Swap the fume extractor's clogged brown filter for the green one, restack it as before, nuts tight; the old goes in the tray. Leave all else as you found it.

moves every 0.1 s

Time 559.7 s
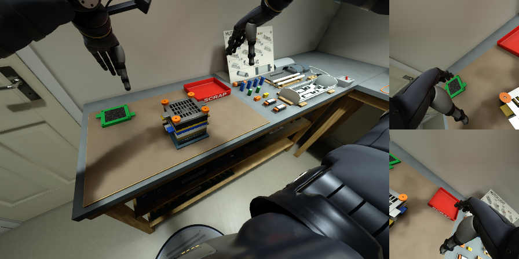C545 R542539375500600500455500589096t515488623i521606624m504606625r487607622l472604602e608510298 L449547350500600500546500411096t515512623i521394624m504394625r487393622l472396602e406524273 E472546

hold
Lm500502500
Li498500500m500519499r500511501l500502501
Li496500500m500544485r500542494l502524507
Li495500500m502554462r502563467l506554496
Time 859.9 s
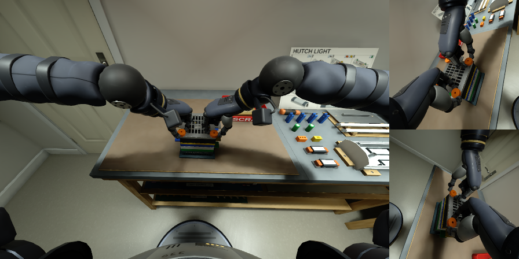C547 R519581319500600500411500545010t514529624i515564625m507544565r490540558l479540552e618538291 L492580320499600500427500432010t517470624i516436625m506455564r490458557l478458552e394525295 E500548

R500500500500541500500 L500500501499541499500t498490497m500500499r500499499
R500500499500542500500i502489497m500501499r499501499l500501499e481472507 L500500501499541499500i501508498
R500500499500543500500 L500500501499542500500
R499500499500545500500e463469517 L501500501499545500500
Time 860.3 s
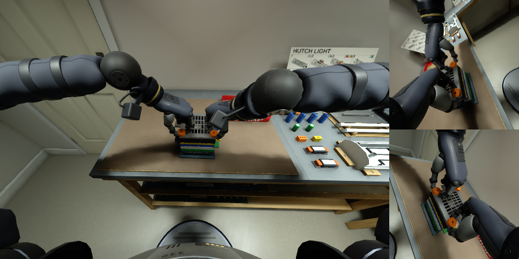C547 R519581319499600500455500589010t514529624i515564625m507544563r490541556l478541551e611526293 L492580320499600501401500488010t517470624i516436625m506455563r490457556l478458551e392536297 E500548

R499500500500549500500r500502499 L501501501499549500500
R499500500500553499500 L501500501499553500500
R499501500500555499500e441474518 L501500501499555500500
R499501500500555499500e442477512 L501500501499555500500
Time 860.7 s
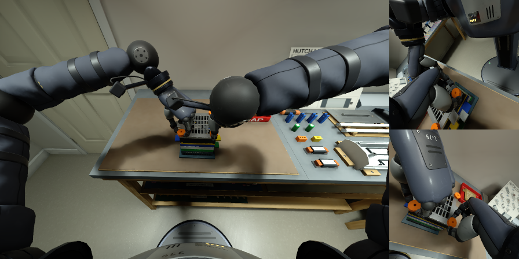C547 R519581319499600500530500595010t514529624i515564625m507545563r490543556l478542551e590515302 L492581320500600501420499561010t517470624i516436625m506455563r490457556l478458551e403545307 E500548

R499501499500554499500e443468499 L502500500499555501500t497492498
R499501499500540499500t501504499i500494499e457468491 L502500500499541501500t498496499i500504499
R499500499500519500500t500499500i500499500 L502499500499519501500t500501500i500501500
R499500500500505500500t500498500i500501500 Lt500502500i500499500
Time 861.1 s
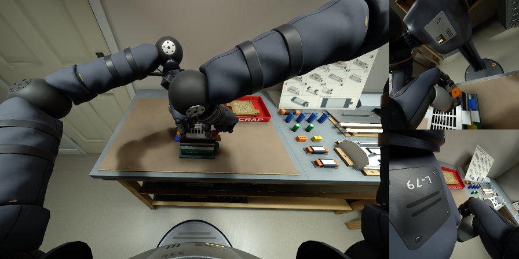C547 R519581319500600501577500564011t514529624i515566626m507545563r490543556l478542551e573504300 L492581320501600501466499594010t517470624i515435625m506455563r490457556l478458551e417546314 E500548

Rt500496500i501502499 Lt500503500i500498500
Rt500496500i500503499 Lt500504500i500496500
Rt500494500i500506500m500499503r500498502l500499501 Lt499505500i500495500m500501503r500501502l500501501
Rt501496500m500499507r500499504l501497503 Lt499505500m500501507r500503504l501503503
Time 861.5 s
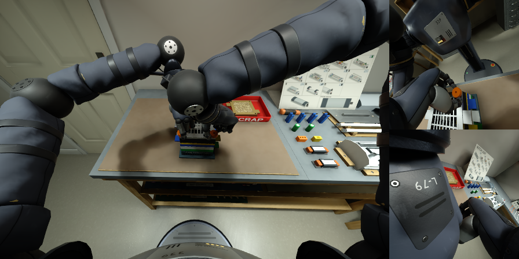C547 R518581319500600501577500564018t514524624i515570625m507544563r490543556l478541551e573504300 L492581320500600500466500594017t517475624i515431625m506456564r490457557l478459552e418546314 E500548

Rm500498507r500497504l501498505 L500500499t499503500m500502507r500503504l501502505
Rt501499500m499500506r500499506l500499503 Lt499502500i500499500m500500506r500501506
Rm499500505r500499503l500500502 Lm500500504r500500504
R500500500500486500500r500500502l500500502 L500500500500486500500m500499503r500499503l500500502
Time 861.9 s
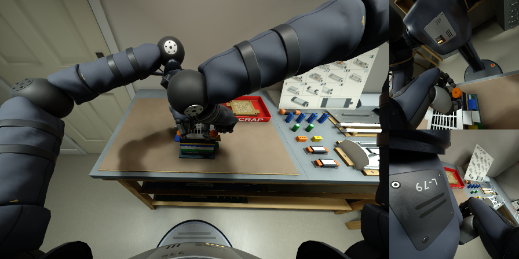C547 R518581319500600501577500564021t515522624i515573626m506543572r490540562l478539556e573504300 L492581320500600500466500594021t516478624i515428625m506457572r490460563l479461556e417546314 E500548

R500500500500464500500i500499500r500500502 L500500500500463500500r500500502e468499486
R501499499500450500500m500501501l501500502e546509491 L500500499500449500500m500500501r500500502l500500502
R501499499500446500500r500500502 L500499499500446500500
R501499499500446500500r500500502l501500502e558523486 L500499500500446499500l500500501e461486472
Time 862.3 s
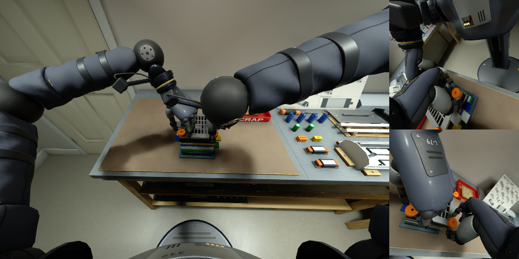C547 R518581319500600500521500598021t515522624i515572626m506543574r490540564l479539558e590509297 L492581320499600500415499553021t516478624i515428625m506457574r490460565l478461559e402544307 E500548

R501500500500447500500 L500500500500447499500
R500500500501450501500l500500501e550530482 L500500500500450500500e477473475
R500500500501455501500 L500499499500455500500
R501499500500459501500 L500499499501459499500e494471484
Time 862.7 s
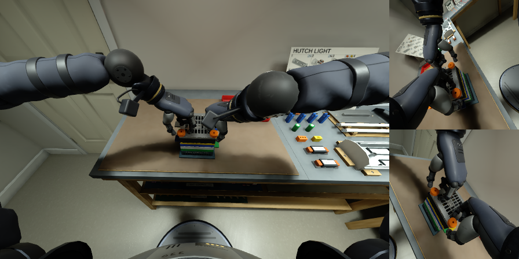C547 R518581319500600500455500589021t515522624i515572626m506544574r490540566l479539559e611521290 L492581320499600500401499488021t516478624i515428625m506457574r490460566l478461559e392534296 E500548

R501499501500460500500 L500500500500460499500
R500500501500460500500 L500500500500459500500
R500501501500459500500e508530505 L500500500500459500500e517471499
R500500501500458500500e502541514 L501500501500458500500e525467502
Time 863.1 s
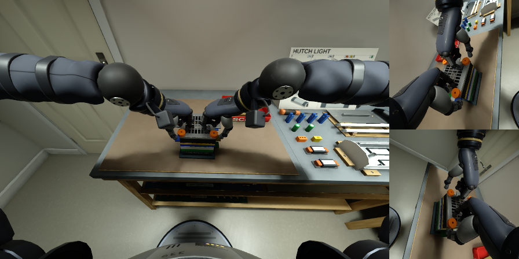C547 R518581319500600500409500541021t515522624i515572626m506544574r490540566l479539559e618532289 L492581320500600500430500428021t516478624i515428625m506457574r490460566l478461559e395522293 E500548

R501500501500457500500e493546521 L501500501500456500500
R501501501500453500500 L500500501500453500500
R500501500500448500500 L500500500500448500500e552470512
R499500500500446500500 L500500500500445500500
